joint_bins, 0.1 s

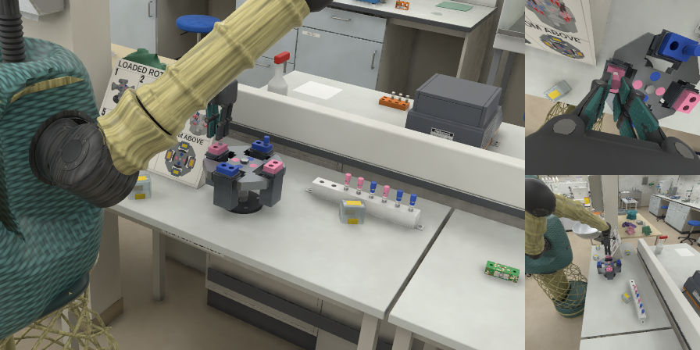R joints 136 23 48 120 122 56 59, 590 -25 196, 0 0 -100, 21 -98 0, 15. Torso joints 591. Base. Camera -518 -1110 881, 68 56 -46, 66 -74 7

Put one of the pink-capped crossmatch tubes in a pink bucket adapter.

127 127 127 128 127 126 129 22 128 128 128 128
